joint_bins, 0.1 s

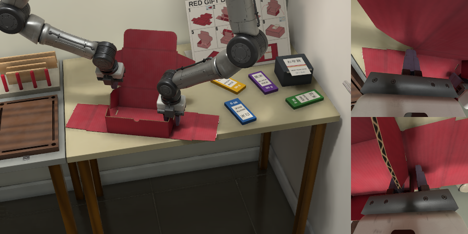R joints -17 19 -67 82 -16 -57 80, 33 -83 26, 9 0 -100, -5 -100 0, 29. L joints -1 36 -83 101 -20 -63 91, 133 147 100, 35 -2 -94, -4 -100 0, 0. Torso joints 711. Base. Camera -1354 -324 1216, 76 13 -64, 14 -99 -3

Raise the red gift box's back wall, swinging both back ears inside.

129 128 128 127 129 129 127 118 126 128 128 127 124 129 130 0 128 128 128 128
